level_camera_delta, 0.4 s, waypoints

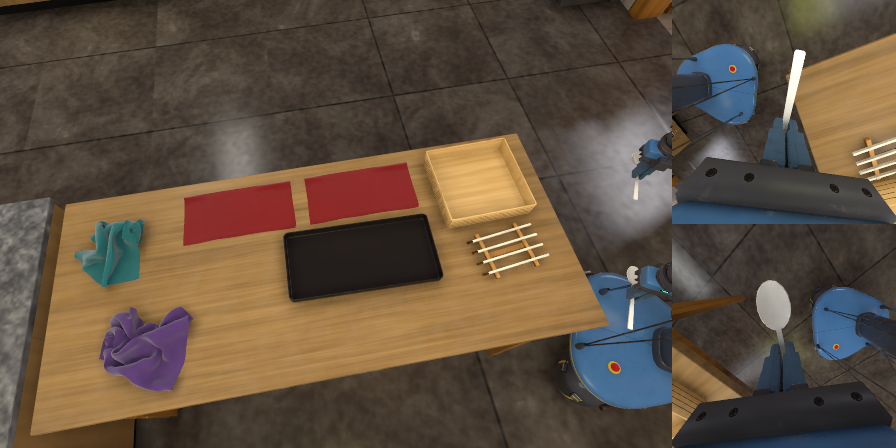R 910 1010 660, 0 100 0, 94 0 -34, 7. L 769 1010 281, 0 100 0, -94 0 35, 7. Base. Camera 1121, -2 90 44, 100 2 0

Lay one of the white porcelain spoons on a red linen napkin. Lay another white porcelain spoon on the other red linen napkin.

R500500499500500500498 L500500499500500500497 B503429555
